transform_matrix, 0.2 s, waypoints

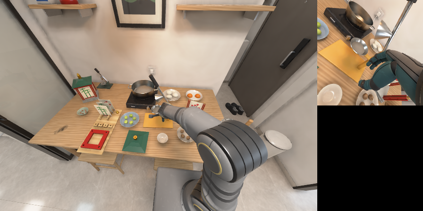R 453 177 230, 0 0 -100, 100 0 0, 40, tips 13 13 104, 20 66 105, 5 66 105. Base. Head 6 46. Camera 20 167 788, 69 7 -72, 10 -100 0
matrix: 0.000 1.000 -0.004 0.453 1.000 0.000 -0.001 0.177 -0.001 -0.004 -1.000 0.230; gripper: 0.040; thumb: 0.013 0.013 0.104; index: 0.020 0.066 0.105; middle: 0.005 0.066 0.105
base: 0.000 0.000 0.000
head: 0.100 0.800

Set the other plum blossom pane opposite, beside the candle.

matrix: 0.000 1.000 -0.003 0.453 1.000 0.000 -0.001 0.176 -0.001 -0.003 -1.000 0.231
base: -0.001 0.011 0.000
